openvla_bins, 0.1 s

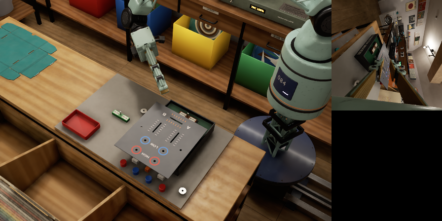R -12 -93 1411, 36 86 -36, -10 -34 -93, 24. Base. Camera 1154, 4 -66 -75

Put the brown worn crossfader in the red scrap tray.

134 129 124 143 113 117 35 128 128 128
